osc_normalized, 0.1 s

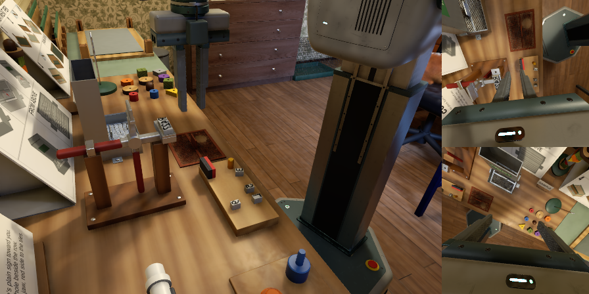R 443 -444 347, 0 0 -100, 0 -100 0, 128. L 516 -94 192, 1 0 -100, -95 31 -1, 26. Base. Camera 843 357 452, -56 -62 -55, -75 66 3

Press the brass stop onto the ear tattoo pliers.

[0.000, 0.000, 0.000, 0.000, 0.000, 0.000, -1.00, -0.078, 0.026, -0.110, 0.000, 0.000, 0.000, 0.60, 0.000, 0.000, 0.000]
